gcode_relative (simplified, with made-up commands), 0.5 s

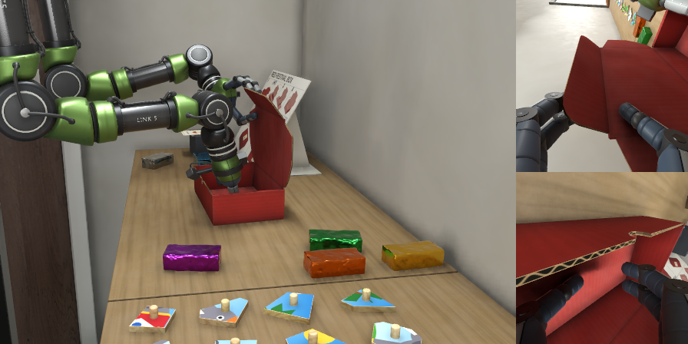R 473 -16 38, 15 70 -70, -24 71 66, 45, tips 0 -31 145, 12 32 147, -12 32 147. L 546 85 224, 50 -86 -7, 2 10 -99, 44, tips 0 30 145, 12 -35 147, -12 -27 146. Base. Camera 319 -1171 394, 18 95 -26, 98 -19 0

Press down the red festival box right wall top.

T1 G91 G1 X-0.4 Y0.1 Z0.2 A0.0 B-0.1 C0.1 S80.5
T1 M100 (thumb) 0.0 -1.1 0.0
T2 G91 G1 X-14.9 Y2.6 Z-39.0 A15.2 B-18.1 C-3.6 S47.0
T2 M100 (thumb) 0.0 7.6 1.3
T2 M100 (index) 0.0 -5.2 0.6
T2 M100 (middle) 0.0 -6.5 0.7
